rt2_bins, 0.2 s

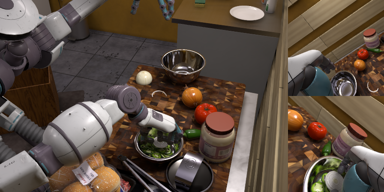R 768 -96 84, -1 0 -100, 95 32 -1, 27, tips 24 25 134, 25 90 136, 8 55 80. L 597 303 363, 0 0 -100, -100 0 0, 119, tips 21 14 152, 30 -130 154, 6 -130 154. Camera 985 -808 920, -28 72 -64, 94 34 -2

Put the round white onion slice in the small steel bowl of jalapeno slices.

0 128 128 128 128 128 128 228 128 127 128 128 129 128 128 128 128 128 128 128 128 128 128 0 128 128 128 128 128 128 128 128 128
